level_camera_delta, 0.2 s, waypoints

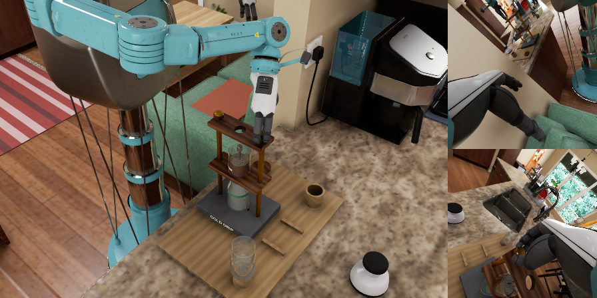R 88 610 747, 0 100 0, -22 0 -98, 16, tips 16 32 124, 21 63 125, 4 64 125. L 81 695 1530, 0 100 0, -26 0 97, 96, tips 15 12 123, 21 -106 124, 4 -106 125. Base. Camera 938, -1 66 75, 100 1 0

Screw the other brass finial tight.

R499499500500496500485t500503500i501498499m501498500 L500500500 B500500500
